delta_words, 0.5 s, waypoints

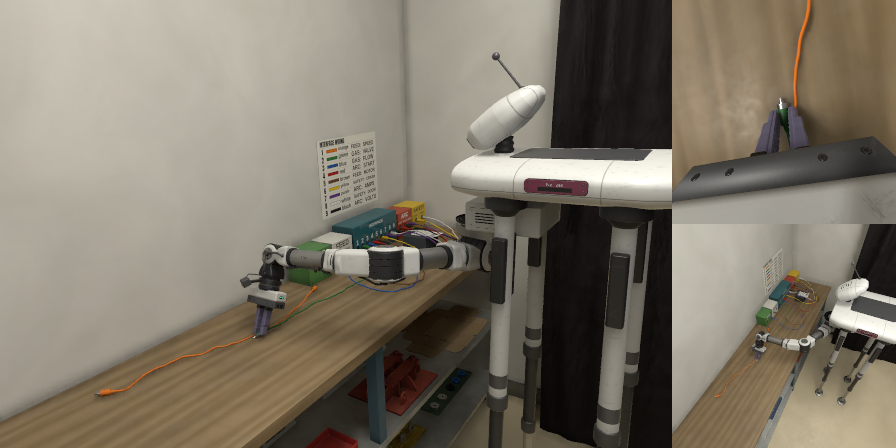R -267 648 1278, -25 91 -34, -81 0 59, 14. Base. Camera 668, -2 26 97, 100 7 0

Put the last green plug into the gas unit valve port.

R right 5 up 72 away 22 cw 10 close 14 B500500500
